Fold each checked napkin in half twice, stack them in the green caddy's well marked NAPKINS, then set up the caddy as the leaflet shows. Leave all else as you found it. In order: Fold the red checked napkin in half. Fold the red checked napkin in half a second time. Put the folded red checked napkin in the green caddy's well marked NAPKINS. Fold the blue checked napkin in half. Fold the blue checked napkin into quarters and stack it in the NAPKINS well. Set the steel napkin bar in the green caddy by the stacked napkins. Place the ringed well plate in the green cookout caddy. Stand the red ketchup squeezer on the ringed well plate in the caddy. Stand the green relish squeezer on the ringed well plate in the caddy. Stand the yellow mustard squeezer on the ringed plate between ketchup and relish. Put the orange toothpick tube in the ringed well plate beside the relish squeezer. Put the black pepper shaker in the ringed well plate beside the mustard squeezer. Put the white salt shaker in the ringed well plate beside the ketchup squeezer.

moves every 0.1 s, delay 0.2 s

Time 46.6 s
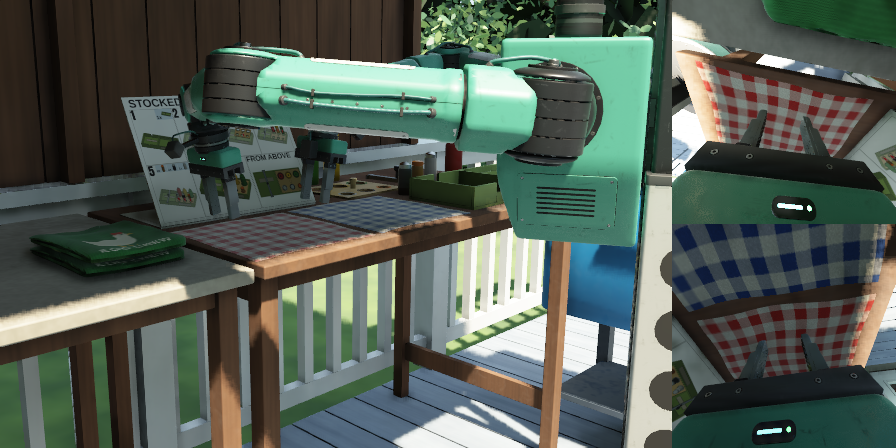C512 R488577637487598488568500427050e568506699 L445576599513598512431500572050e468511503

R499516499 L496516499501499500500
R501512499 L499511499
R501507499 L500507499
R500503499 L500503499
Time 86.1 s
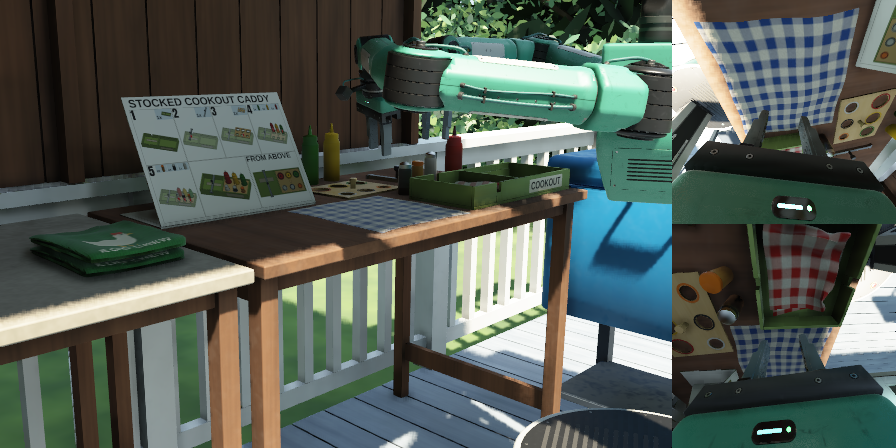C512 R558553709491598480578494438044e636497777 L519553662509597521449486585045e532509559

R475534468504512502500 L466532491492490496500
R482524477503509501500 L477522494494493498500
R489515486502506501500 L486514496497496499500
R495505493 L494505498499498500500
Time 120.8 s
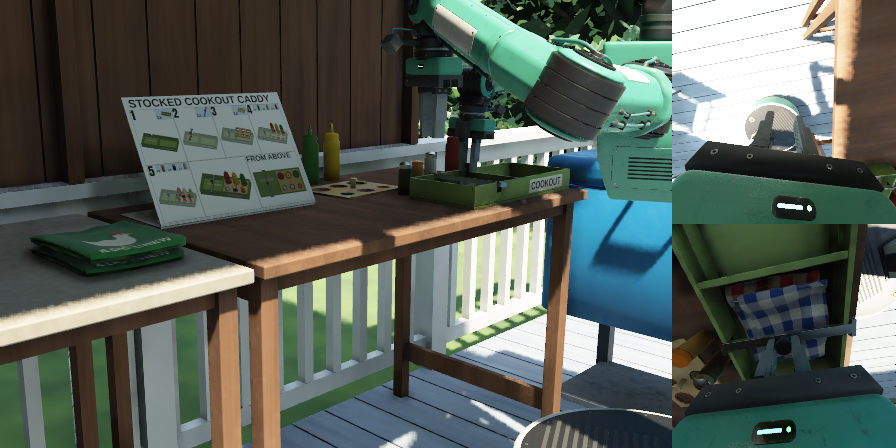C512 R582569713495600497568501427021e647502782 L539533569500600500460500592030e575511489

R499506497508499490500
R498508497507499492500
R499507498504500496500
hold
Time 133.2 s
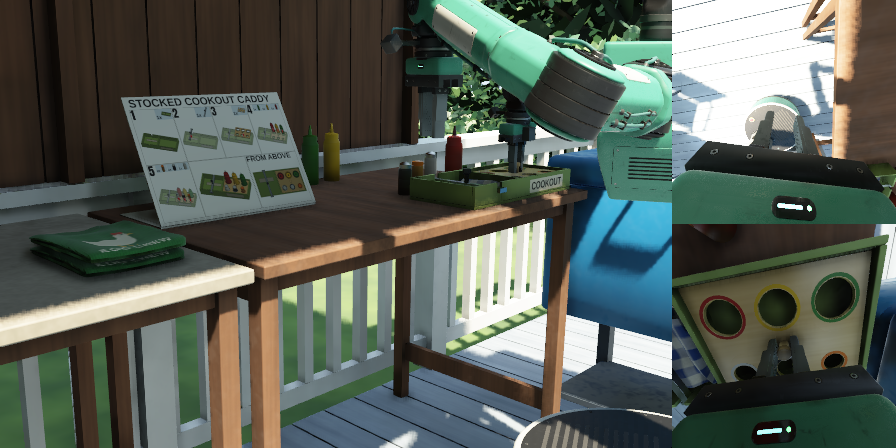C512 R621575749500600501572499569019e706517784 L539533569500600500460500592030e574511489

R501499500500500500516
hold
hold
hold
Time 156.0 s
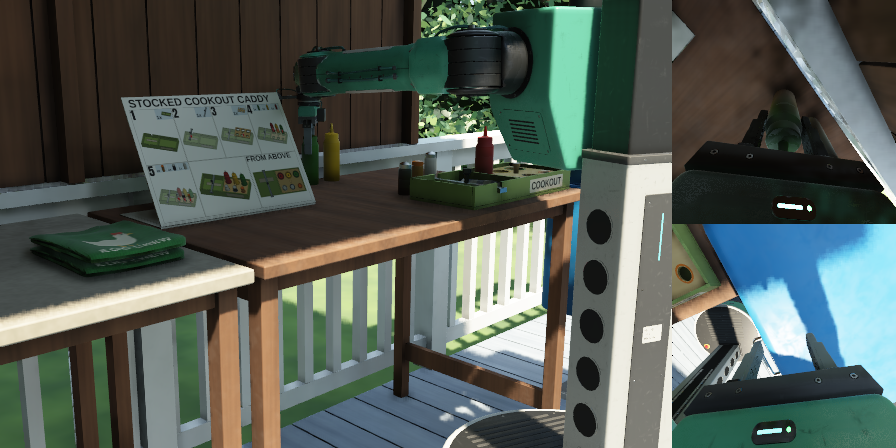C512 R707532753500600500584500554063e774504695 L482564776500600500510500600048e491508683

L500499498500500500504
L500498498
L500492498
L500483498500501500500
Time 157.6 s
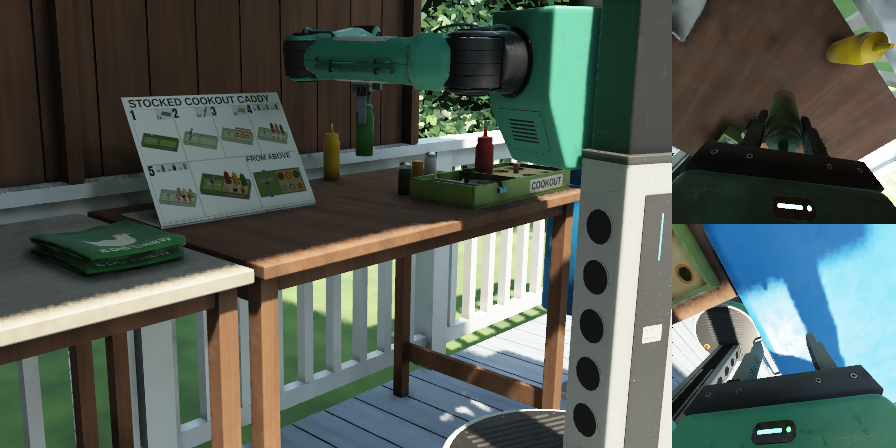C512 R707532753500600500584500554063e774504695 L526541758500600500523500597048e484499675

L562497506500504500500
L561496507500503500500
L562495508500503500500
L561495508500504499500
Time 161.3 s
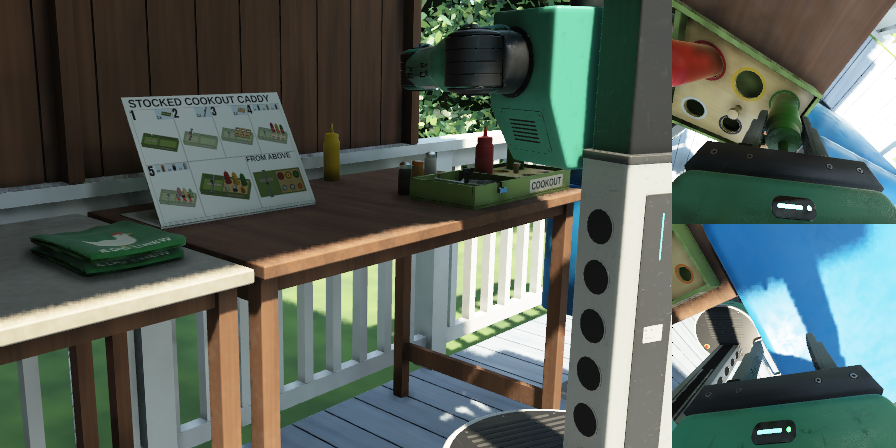C512 R707532753500600500584500554063e774504695 L626562771500600500544500590048e551506714

hold
hold
hold
L500499499
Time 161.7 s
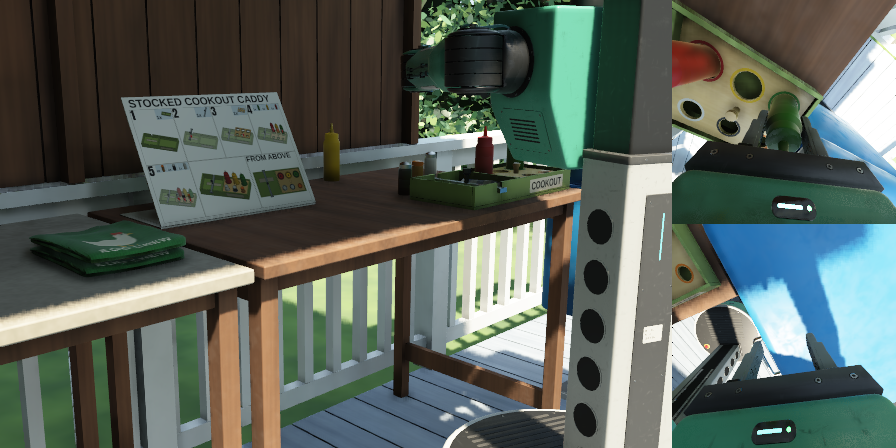C512 R707532753500600500584500554063e774504695 L626562771500600500544500590047e551507714

hold
hold
hold
hold
hold
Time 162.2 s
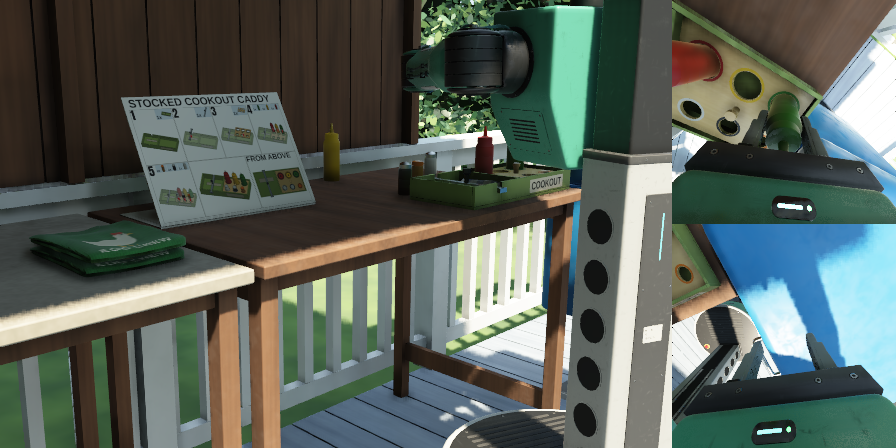C512 R707532753500600500584500554063e774504695 L626562771500600500544500590047e551507714

hold
hold
hold
L499499499500500500516
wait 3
L500496498
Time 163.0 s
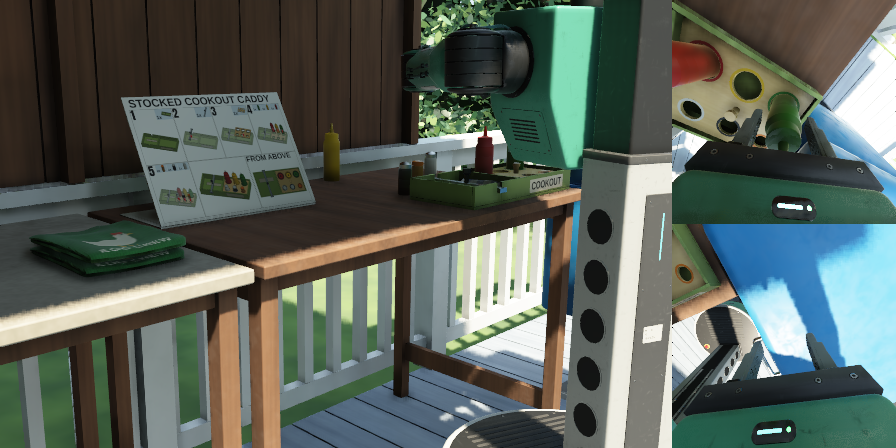C512 R707532753500600500584500554063e774504695 L626562771500600500544500590063e551507714

L500491498
L500478498
L499460498
L499447499
L499443499
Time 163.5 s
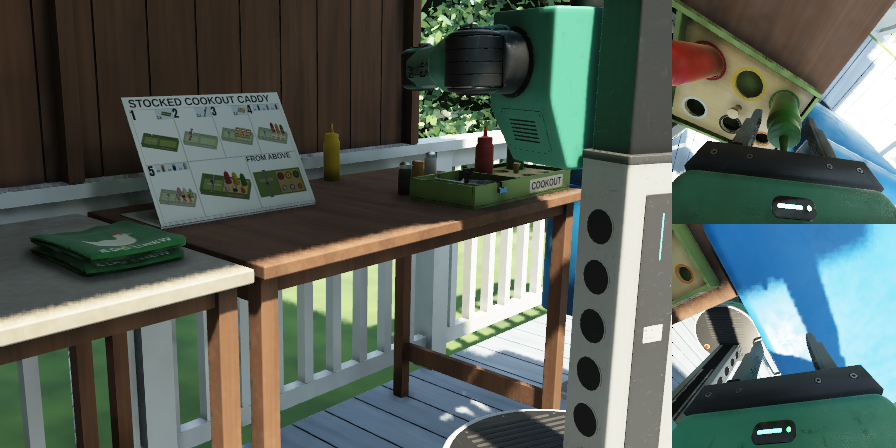C512 R707532753500600500584500554063e774504695 L626556771500600500544500590063e551502714

L500452499
L500466498
L500481498
L499492499
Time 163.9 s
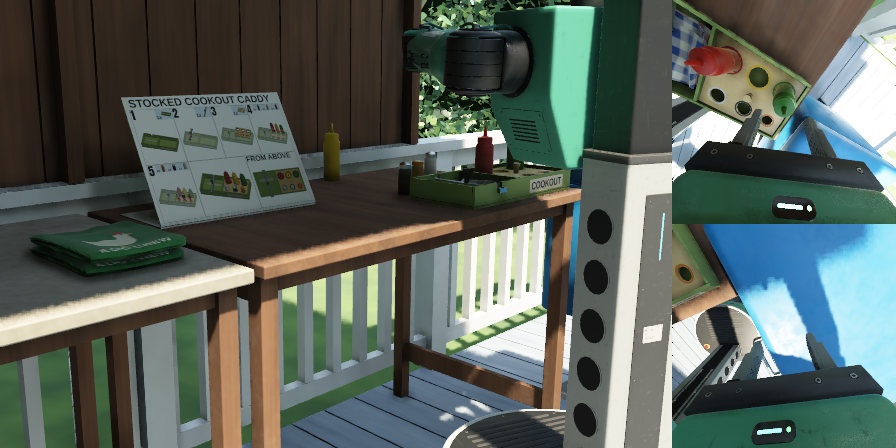C512 R707532753500600500584500554063e774504695 L626536771500600500544500590063e553491714

hold
hold
hold
B504498500
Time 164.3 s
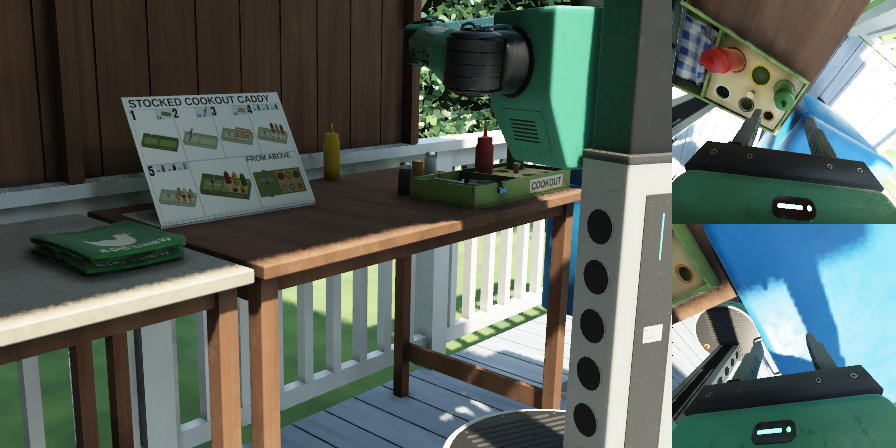C512 R707532753500600500584500554063e774504695 L626532771500600500544500590063e553490713

B515493499
B530487499
B540482499
B542481499
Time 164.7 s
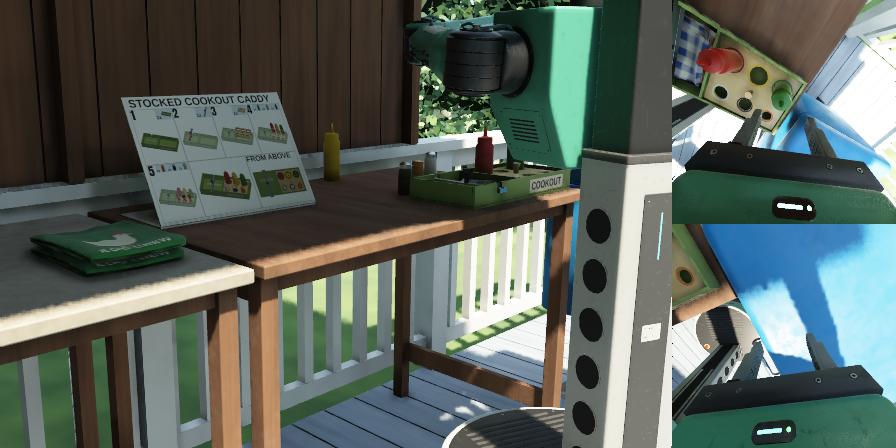C512 R708532758500600500585500553063e775504701 L627532776500600500544500590063e554490720

B534484499
B520491499
hold
hold
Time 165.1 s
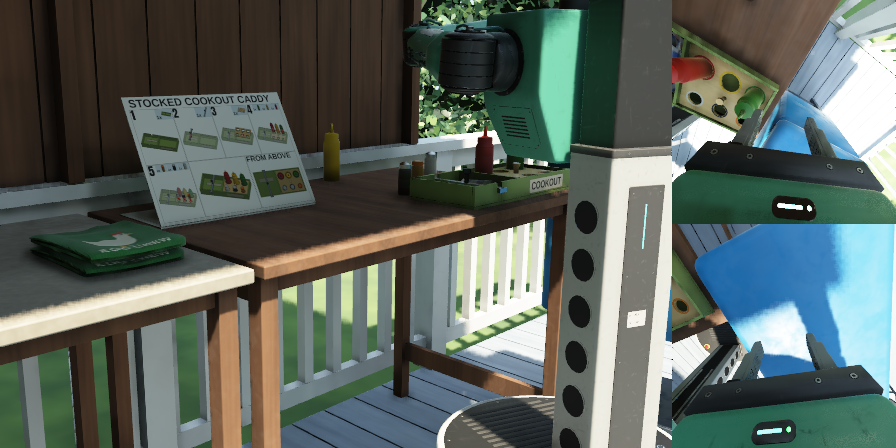C512 R709533776500600499585500553063e775504716 L628534794500600499544501590063e554490736

hold
hold
hold
hold
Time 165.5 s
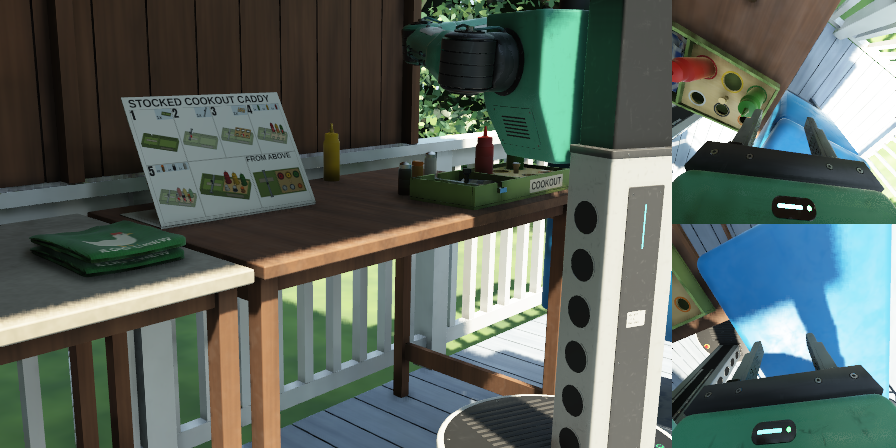C512 R709532773500600500585500553063e775504716 L628532792500600500544500590063e554490735

hold
hold
hold
hold
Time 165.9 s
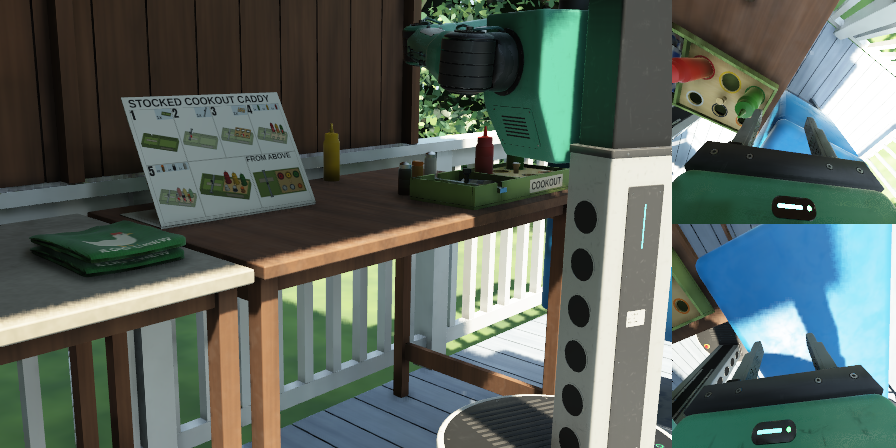C512 R709532774500600500585500553063e775504716 L628532792500600500544500590063e554490735

L499492499500501500500
L497484498500502500500
L489475498500504500500
L477473498500507500500
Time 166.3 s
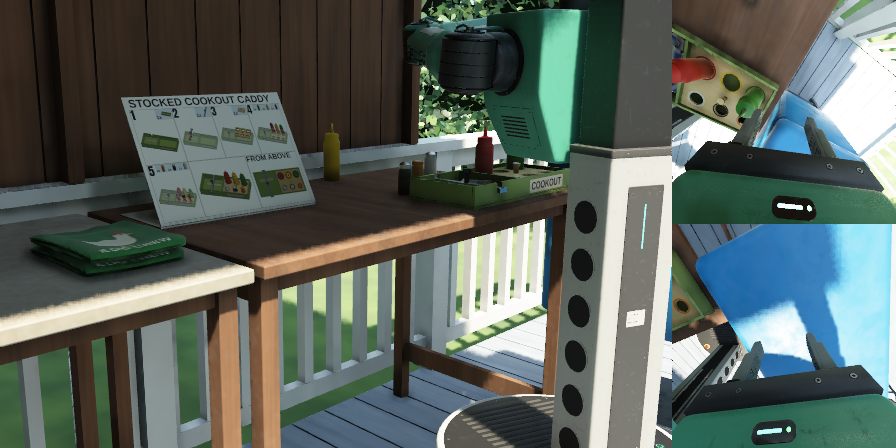C512 R709532774500600500585500553063e775504716 L627530793500600500545500589063e554489735

L460481498500508500500
L446493498500508500500
L438501498500508499500
L436503498500508499500
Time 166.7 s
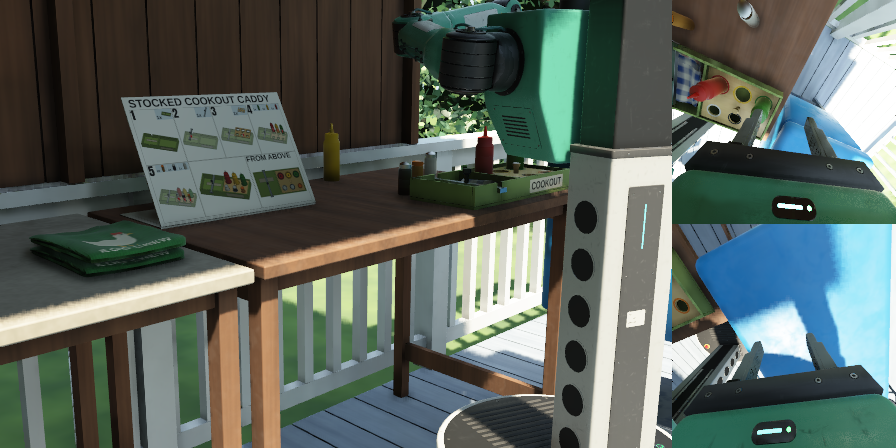C512 R709532774500600500585500553063e775504716 L612522793500600500554500584063e542485733

L436503498500508500500
L436503498500509501503
L436503498500509501500
L435504498500508500500
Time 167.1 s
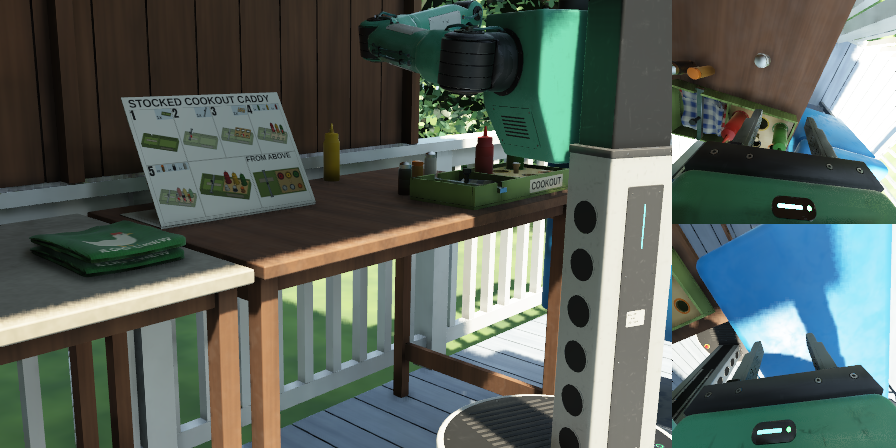C512 R709532774500600500585500553063e775504716 L586524793500600500564500577067e522488726

L435504497500508500500
L435503497500508500500
L436503498500508500500
L436504498500508500500
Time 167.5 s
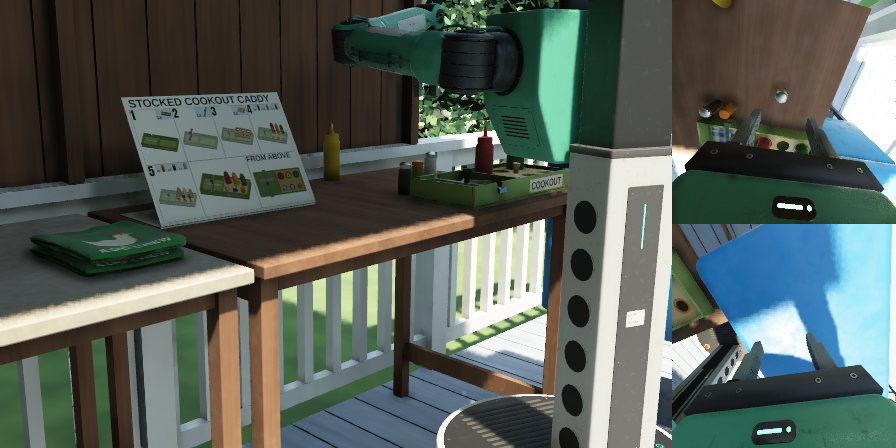C512 R709532774500600500585500553063e775504716 L559526793500600500573499568066e506490717

L436504498500508500500
L435503498500508500500
L435503498500509500500
L435504498500509501500
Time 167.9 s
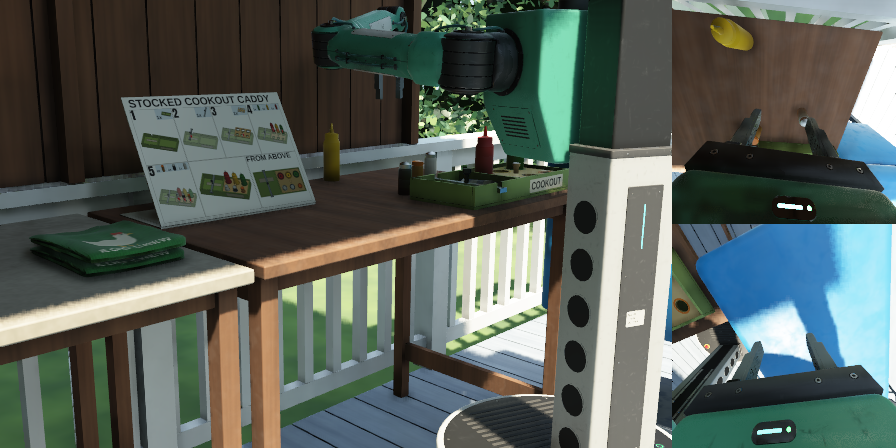C512 R709532774500600500585500553063e775504716 L532528793501600500581499559066e496492708

L437505498500508501500
L441508498500508500503
L453517498500508500500
L468526498500508501500
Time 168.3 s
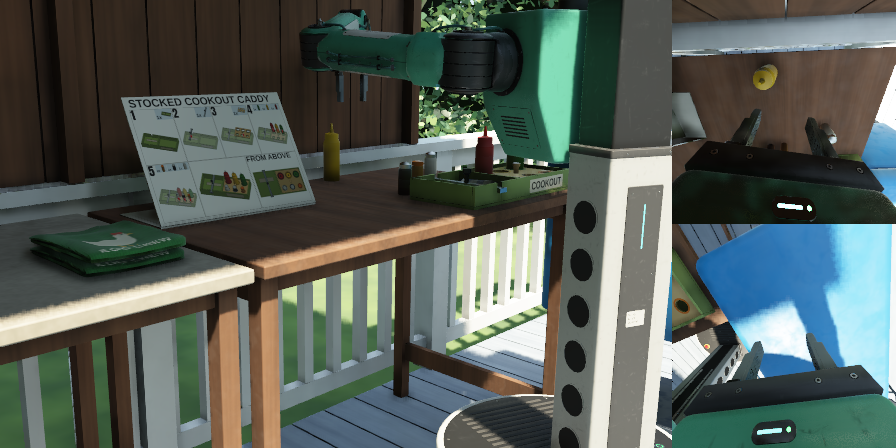C512 R709532774500600500585500553063e776504716 L506530793501600500587500549069e490493702

L483527498500506501500
L495520499
L500510499501501500500
hold
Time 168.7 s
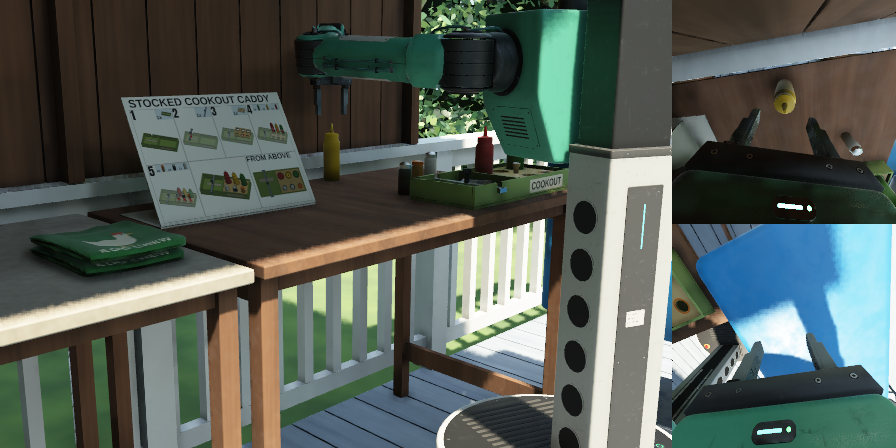C512 R709532774500600500585500553063e776504716 L497540793500600500591500541069e488498700

hold
hold
L499504500
L499510500
L499521500
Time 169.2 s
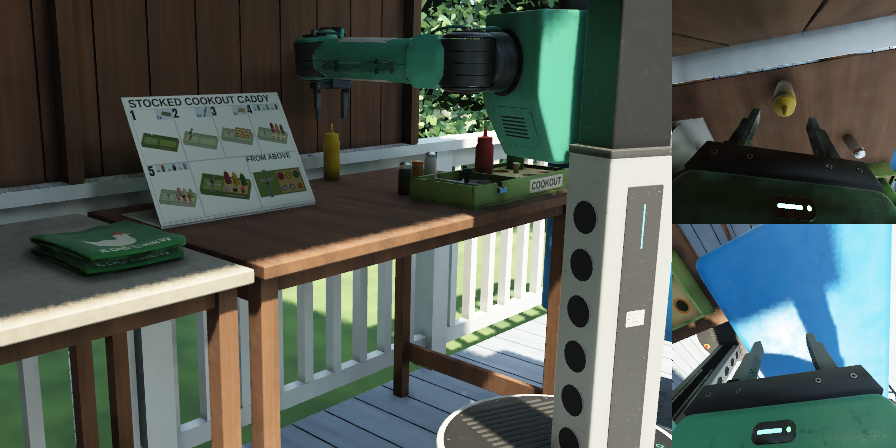C512 R709532774500600500585500553063e776504716 L497541793500600500591500541069e488499700

L499529500
L500535499
L500534499
L500529498500500500500
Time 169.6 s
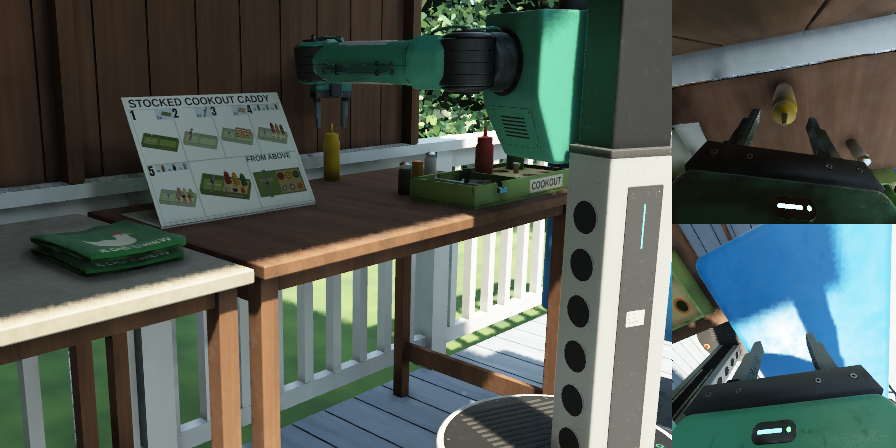C512 R709532774500600500585500553063e775504716 L497551794500600500591500541069e488504700

L499522499
L500515499
L500511498
L500506498
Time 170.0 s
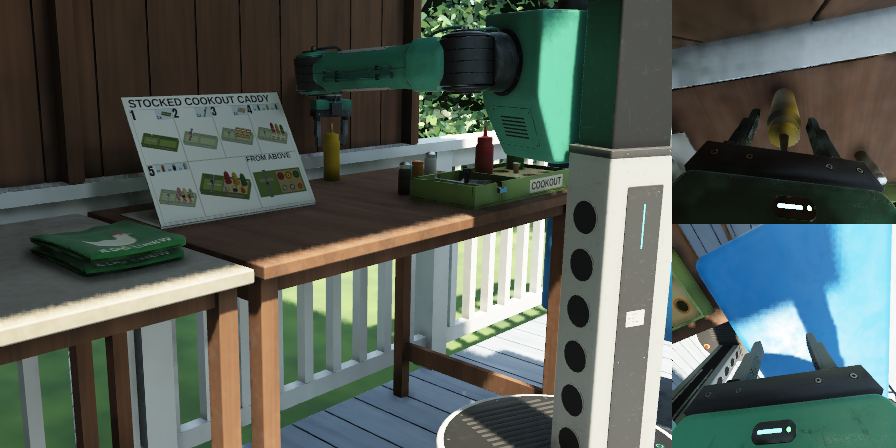C512 R709532774500600500585500553063e776504716 L497563794500600500591500541069e488509700

hold
hold
L500499499500500500495
hold
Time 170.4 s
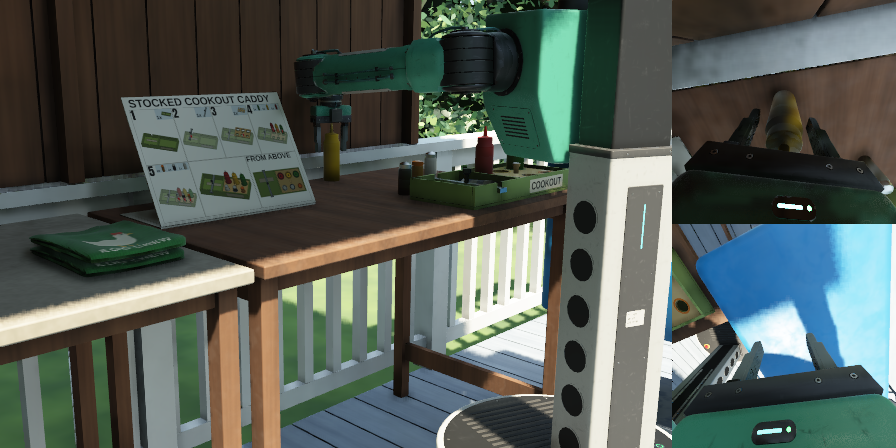C512 R709532774500600500585500553063e776504716 L497565794500600500591500541069e488509700

L500499499500500500495
L499499499500500500495
L499499499500500500495
L500499498500500500495
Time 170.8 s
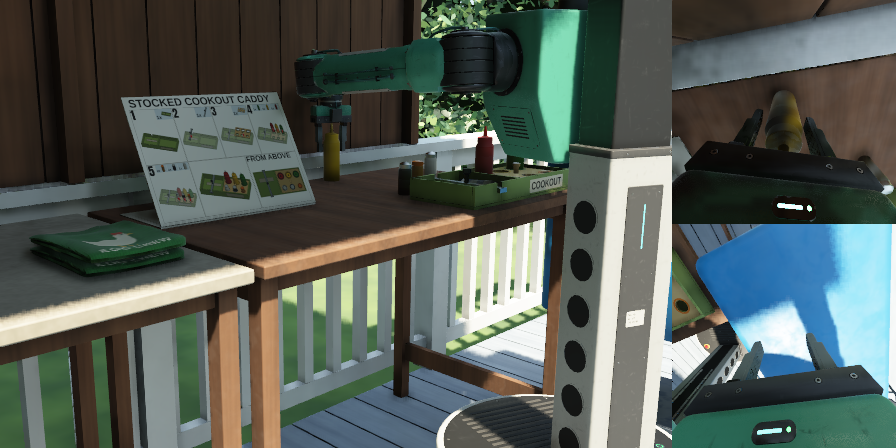C512 R709532774500600500585500553063e776504716 L497565794500600500591500541059e488509700

L500499498500500500495
L500499499500500500495
L499499499500500500495
L500499499500500500495
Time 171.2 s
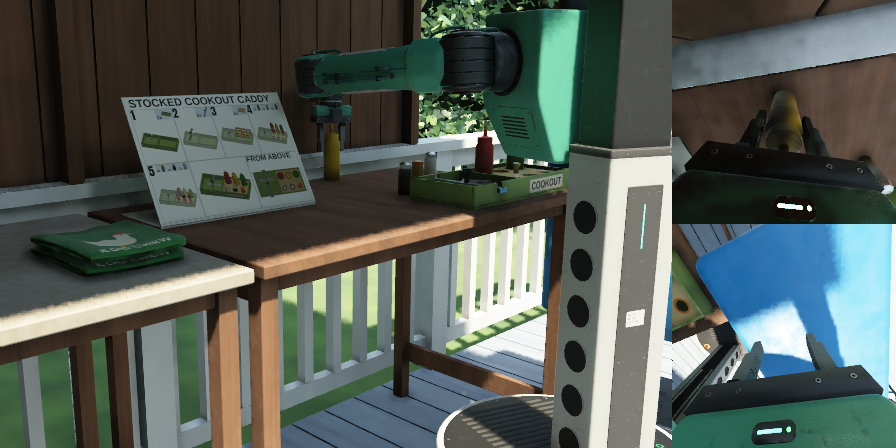C512 R709532774500600500585500553063e776504716 L497565794500600500591500541050e488509700

L499500498500500500495
hold
L500500499500500500495
L500499499
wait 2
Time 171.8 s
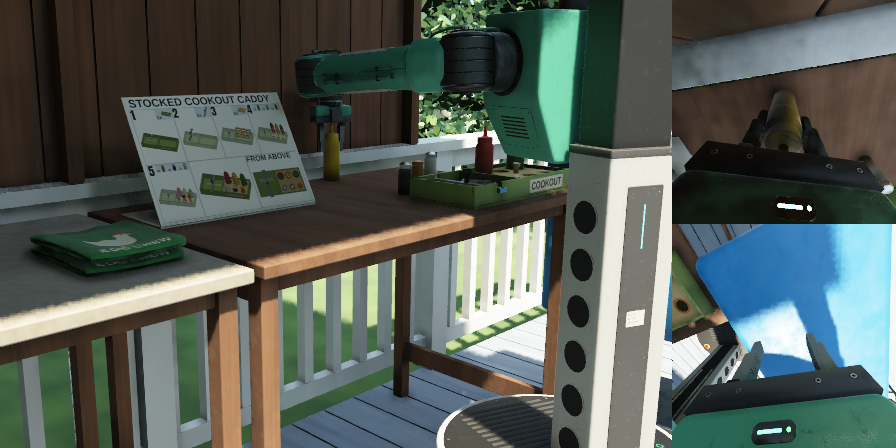C512 R709532774500600500585500553063e776504716 L497565794500600499591500541048e488509700

L500493498
L501485498
L508472496
L519463493
L534464489
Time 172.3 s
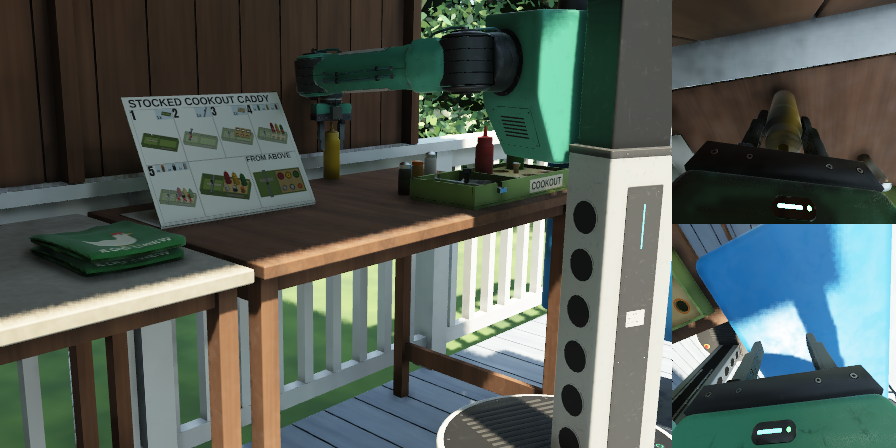C512 R709532774500600500585500553063e776504716 L498561794500600499591500541048e488507700

L547471485
L554477483
L556479482
L557480481
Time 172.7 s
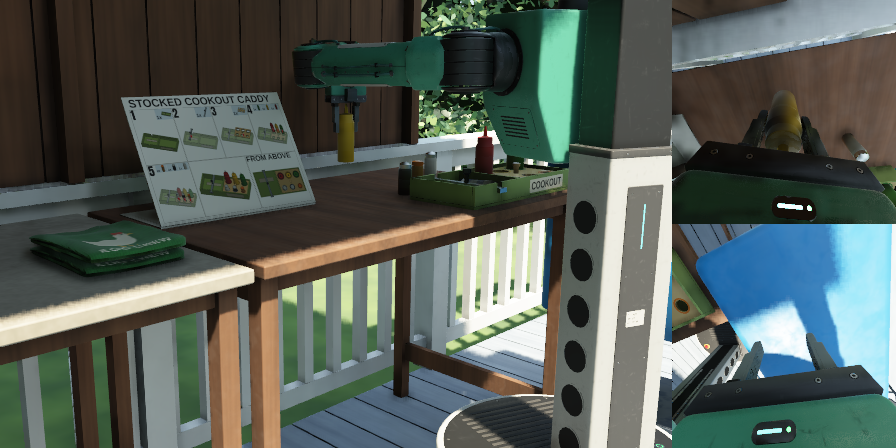C512 R709532774500600500585500553063e776504716 L513548789499600500591501541048e487502699

L557480482
L557480482
L557480482
L557480482
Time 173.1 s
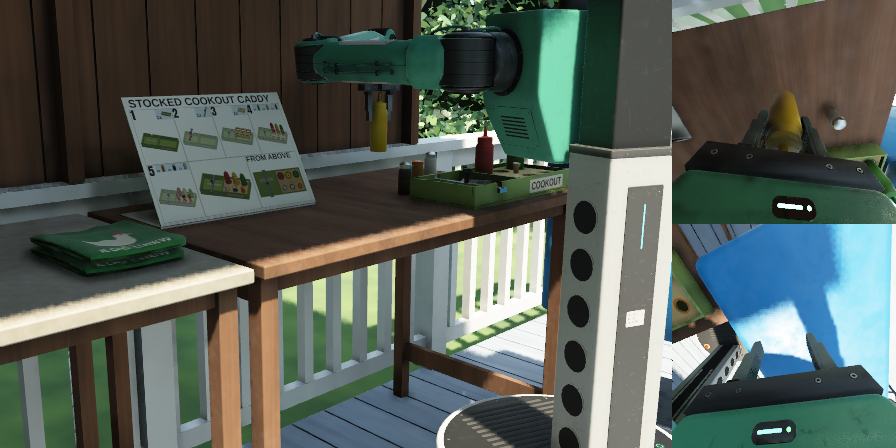C512 R709532774500600500585500553063e776504716 L537540781500600500591501541048e490499703

L557479482501501499500
L557479482e520481518
L557479482e523471518
L556479482e526473519
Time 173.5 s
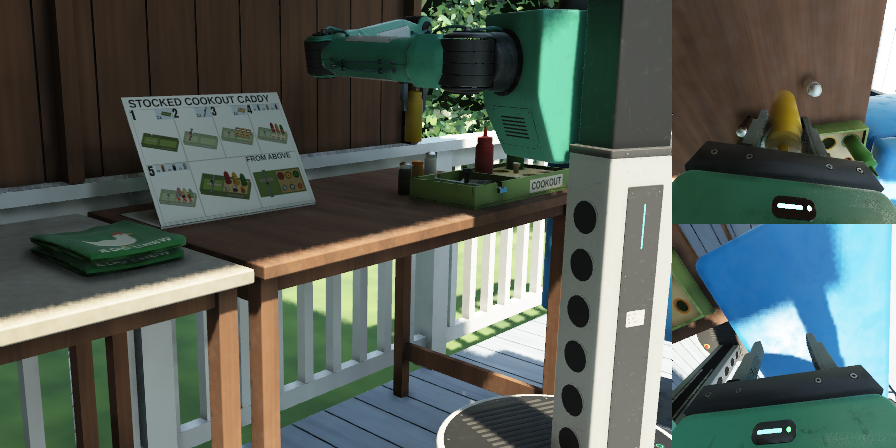C512 R709532774500600500585500553063e775504716 L561532774500600500592500540048e497494709

L557480481500500500500e530479521
L557482482
L557485482
L554497482
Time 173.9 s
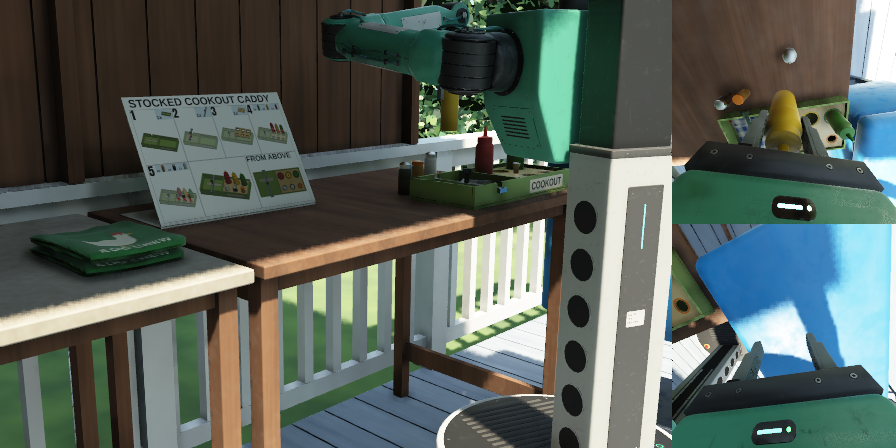C512 R709532774500600500585500553063e775504716 L584525766500600500592500540048e508484717

L550511483
L539530487
L527544491
L514551495
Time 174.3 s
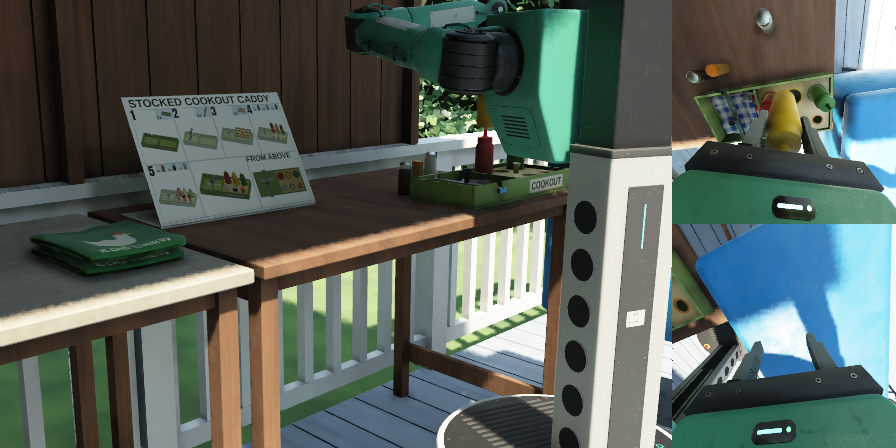C512 R709532774500600500585500553063e775504716 L607526759500600500592500540048e521485725

L505548497
L500535498
L499520498
L500508498
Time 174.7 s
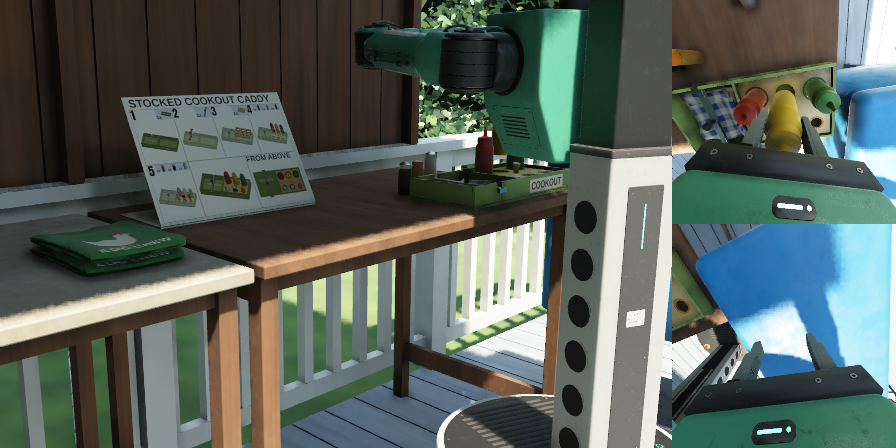C512 R709532774500600500585500553063e775504716 L612546758500600500592500540048e523495727

hold
L500499499
hold
L499499499
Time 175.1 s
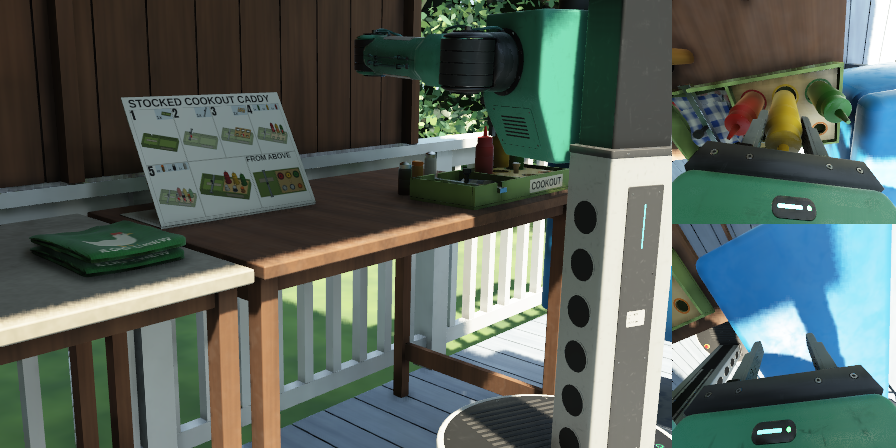C512 R709532774500600500585500553063e775504716 L612550758500600500592500540048e523497727

L500501501
L500503502
L500505501
L500505499
L500507499
